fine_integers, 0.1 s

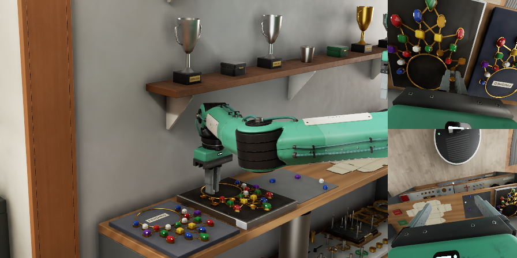R 402 -135 313, 0 0 -100, 0 100 0, 110. L 676 331 57, 0 0 -100, 0 100 0, 13. Camera -387 1483 671, 68 -68 -27, -71 -71 2
40200,-13482,31264,-19,-31396,23,11000,67638,33055,5681,-47,31382,7,1267

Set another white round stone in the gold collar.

40192,-13482,31269,-20,-31407,16,11000,67540,33059,5266,-51,31381,6,0
